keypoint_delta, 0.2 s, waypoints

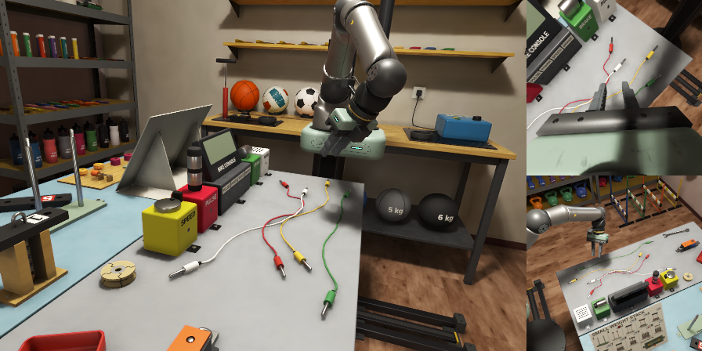R 181 194 808, -33 82 46, 86 7 50, 28. Base. Camera 347, 2 32 95, 100 -5 0

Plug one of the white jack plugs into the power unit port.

R480516514517505510524505497
